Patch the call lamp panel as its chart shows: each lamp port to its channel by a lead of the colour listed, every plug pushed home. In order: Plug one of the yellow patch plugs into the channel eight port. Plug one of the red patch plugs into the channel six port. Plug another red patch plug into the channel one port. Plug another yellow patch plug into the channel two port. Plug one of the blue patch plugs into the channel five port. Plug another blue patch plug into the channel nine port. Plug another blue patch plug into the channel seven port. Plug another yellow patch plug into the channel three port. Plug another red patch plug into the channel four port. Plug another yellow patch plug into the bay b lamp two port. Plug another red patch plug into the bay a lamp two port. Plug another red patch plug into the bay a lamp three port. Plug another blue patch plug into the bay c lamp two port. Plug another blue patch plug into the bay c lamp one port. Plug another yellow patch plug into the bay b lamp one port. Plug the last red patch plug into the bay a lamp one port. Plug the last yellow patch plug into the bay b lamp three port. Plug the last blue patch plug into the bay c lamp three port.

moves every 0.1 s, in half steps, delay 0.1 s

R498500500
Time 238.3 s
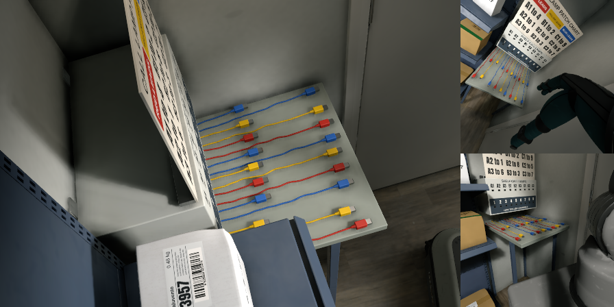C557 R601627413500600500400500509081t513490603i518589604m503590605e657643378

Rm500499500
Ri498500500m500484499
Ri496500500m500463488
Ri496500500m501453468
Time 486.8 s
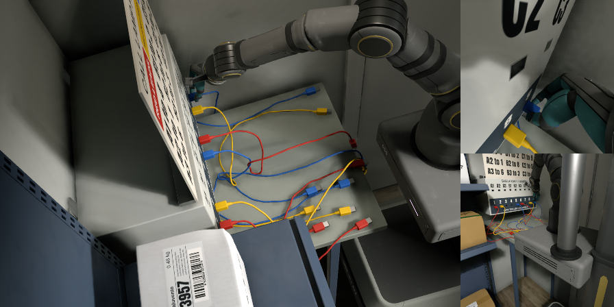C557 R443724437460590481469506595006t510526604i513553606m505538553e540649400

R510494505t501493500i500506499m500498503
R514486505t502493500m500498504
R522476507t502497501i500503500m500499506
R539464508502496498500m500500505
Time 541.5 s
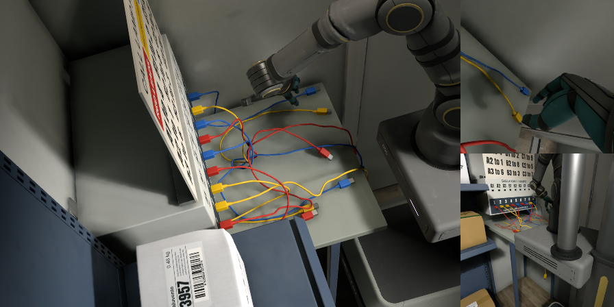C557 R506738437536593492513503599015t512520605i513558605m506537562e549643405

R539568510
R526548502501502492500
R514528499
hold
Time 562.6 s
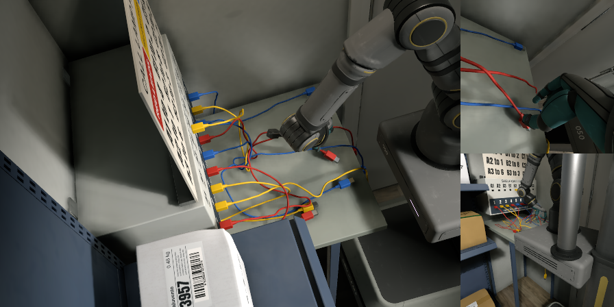C557 R518747407503600498554500584014t513520604i513558605m505537562e554640393

hold
hold
R502506496500498500500
R506512494500496500500
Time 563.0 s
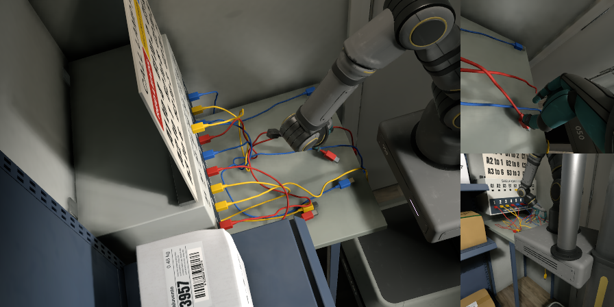C557 R518747407503600498554500584014t513520604i513558605m505537562e554640393

R511522489500494500500
R515530487500494500500
R513538489
R509540491t500502500i500499500
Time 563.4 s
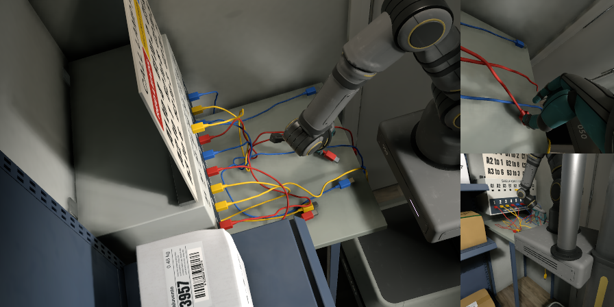C557 R519749406503600498552500585014t513520604i513558605m505537562e552640393

R504534496t500504500i500497500
R502526498
R500516500t500504500i500497500
Rt500503500i500496500
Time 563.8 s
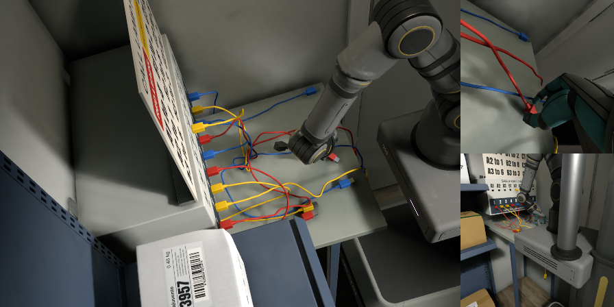C557 R520755405503600498551500586010t513523604i513556605m505537562e549642392

Rt500503500
Rt500503500i500496500
Rt500503500i499500500
Rt500503499i500497499
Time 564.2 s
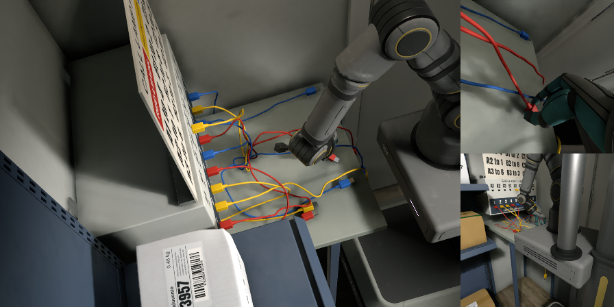C557 R520756405503600498551500586006t513526604i513553605m505537562e548643392

Rt500508497i501492497m500500497
Rt501512496i502487496
hold
R498496500m500500497
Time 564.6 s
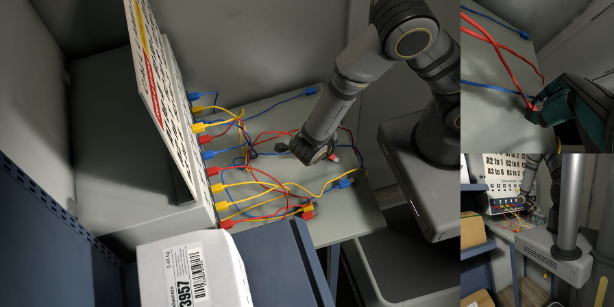C557 R520756405503600498551500586004t513528604i513552605m505537560e548643392

R498490500
R498478500498496498500m500500497
R496464500494492496500m500500497
R494454498488484493500
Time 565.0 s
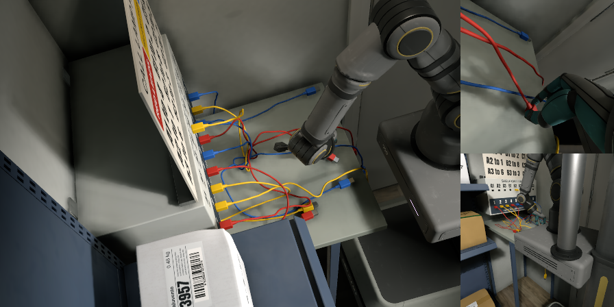C557 R520755405503600498551500586004t513528604i513551605m505537557e549642392

R488448495477472489500
R481448491469460484500m500500498
R477450487461448481500
R475452486459440481500
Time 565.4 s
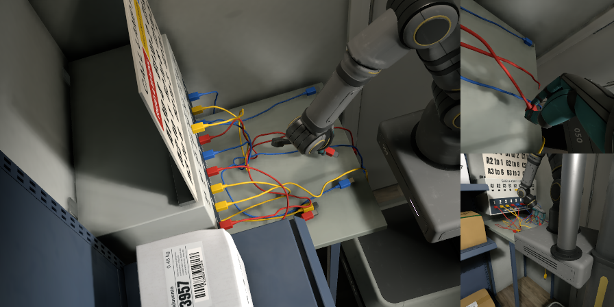C557 R519747404509599489540506591004t513528604i513551605m506537555e556639393

R473452486457436481500
R473452484457434483500
R473454484457432485500
R473454482457430487500
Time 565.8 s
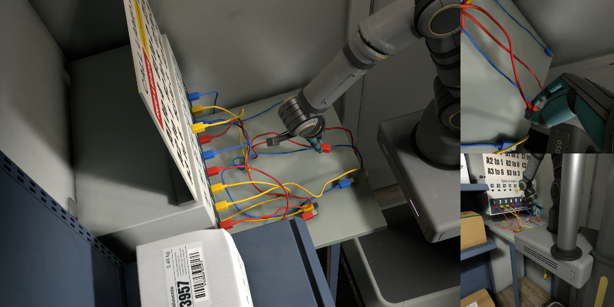C557 R516740401525593473510525596004t513528604i513552605m506537554e561636395

R473454482457428489500
R473454482459428491500
R473454480462428494500
R472456478462428496500
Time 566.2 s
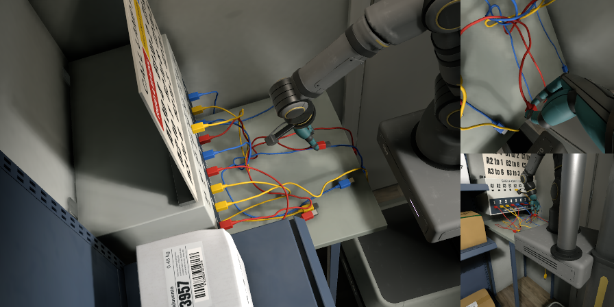C557 R512732398543583466478547586004t513528604i513552605m506537554e564635396

R474456476462426498500
R474458474464426500500
R474456470464426504500
R474456468466426506500
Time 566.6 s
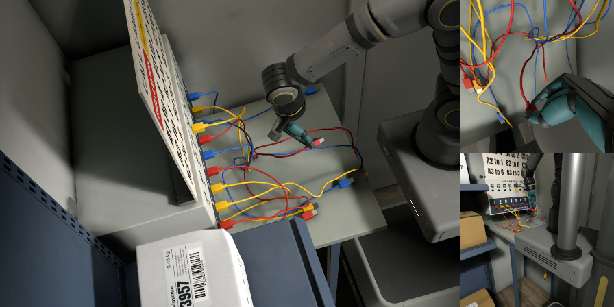C557 R509725394557576470449562560004t513528604i513552605m506537554e565635397

R476456468466426508500
R476458468469424510500
R476458468469424514500
R476458468471424516500
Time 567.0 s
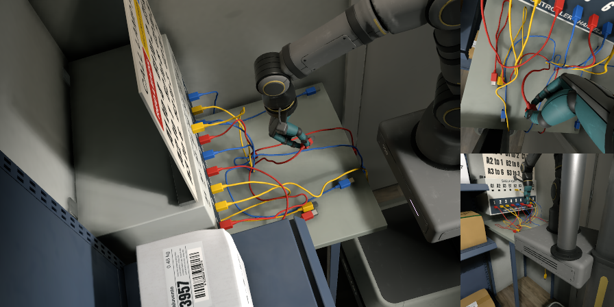C557 R505719389564574481430567523004t513528604i513552605m506537554e566635397

R478456467471426518500e503500510
R480456465473426520500
R480454467473426522500
R480454467476426526500
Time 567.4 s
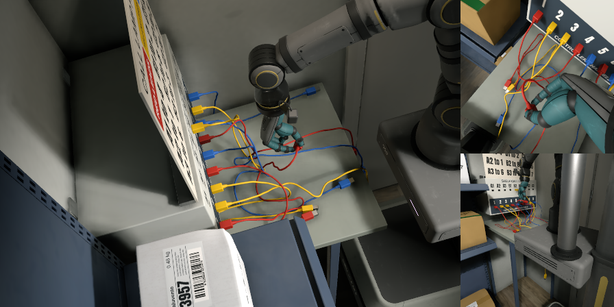C557 R501712384562578495422561483004t513528604i513552605m506537554e566635398

R480454467476426528500
R482456467476428530500
R482456469478428531500
R482458469478430535500
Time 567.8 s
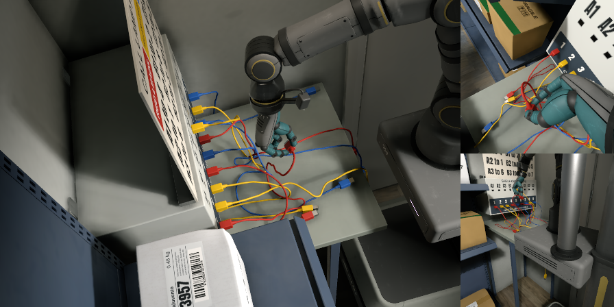C557 R498705380550587507429545445004t513528604i513552605m506537554e567634398

R480460469480430537500
R478464469483430539500
R474470472483432541500
R470474472485432543500
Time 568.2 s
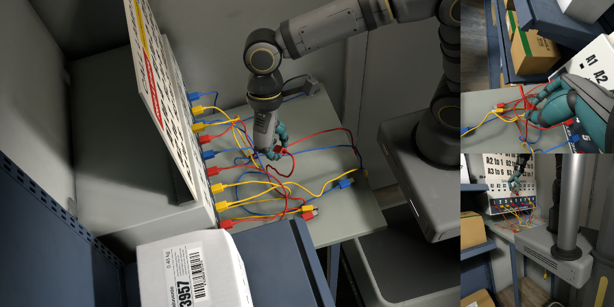C557 R494699375528595513449526418004t513528604i513552605m506537554e569634398

R466478472485434547500
R464482472485436549500
R464488474485438551500
R462490474487440551500
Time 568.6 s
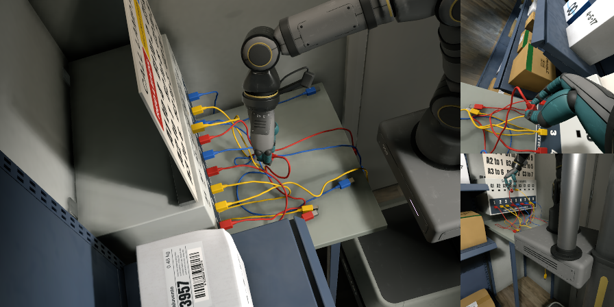C557 R489696370499600510478510403004t513528604i513552605m506537554e568634398

R460494475489442553500
R454496477491448549500
R451502479493460541500
R445508482496472530500
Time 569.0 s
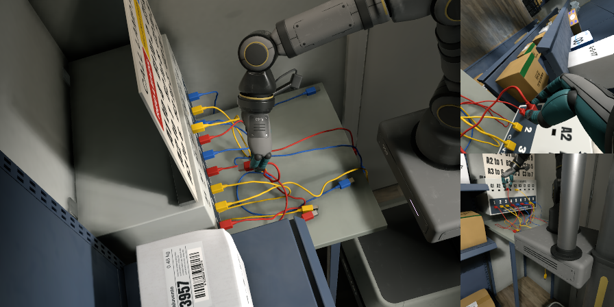C557 R482694366471596499508501400004t513528604i513552605m506537554e567634399

R443514482497484518500
R445514486499492510500
R457514489
R470510494
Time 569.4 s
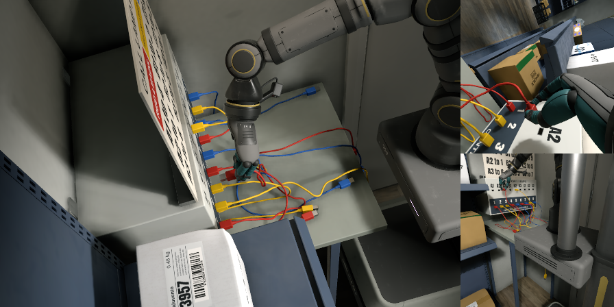C557 R473696363459591493520501402004t513528604i513552605m506537554e560637403

hold
hold
hold
hold
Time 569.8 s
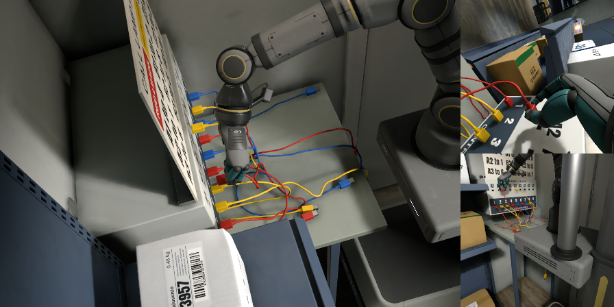C557 R469697362458591493521501402004t513528604i513552605m506537554e556639404

hold
R496500498500496502500
R492500499498494502500
R488500499498492502500
R486498499
